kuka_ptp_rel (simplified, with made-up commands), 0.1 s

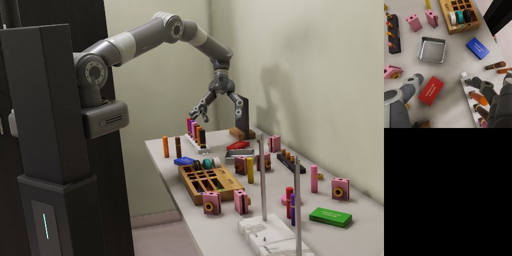R joints 8 68 13 50 -61 110 -149, 676 -97 151, -44 -23 -87, -49 87 2, 110, tips 0 -68 176, 30 123 158, 0 66 178, -30 124 157. Torso joints 826. Base. Camera -909 -1161 593, 77 59 -24, 59 -80 -8

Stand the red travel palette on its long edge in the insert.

PTP_REL {A1 -0.51, A2 -0.36, A3 0.08, A4 0.70, A5 -0.95, A6 -1.47, A7 -2.35}
GRIP(110.3)
